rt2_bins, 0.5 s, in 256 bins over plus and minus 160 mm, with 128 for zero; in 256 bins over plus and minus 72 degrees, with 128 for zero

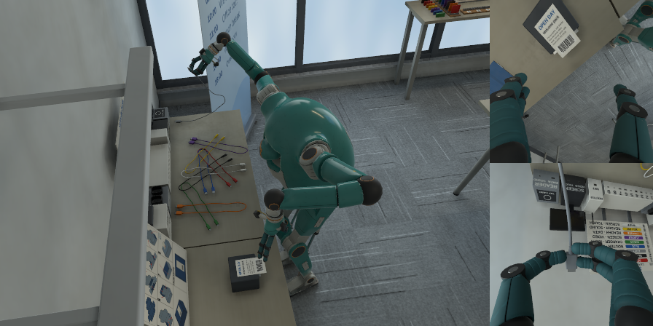R 297 -647 1114, 80 -4 -60, 4 100 -1, 8, tips 0 -15 130, 12 8 130, -12 13 131. L 331 423 995, 1 1 -100, -86 -51 -1, 126, tips 0 75 145, 12 -74 147, -12 -74 147. Base. Camera 741 1295 2312, -25 -68 -69, -92 38 -5

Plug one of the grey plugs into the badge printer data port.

0 128 132 238 126 89 128 255 128 128 128 128 128 128 128 128 128 128 128 128 128 128 128 0 128 128 128 128 128 128 128 128 128 128 128 128
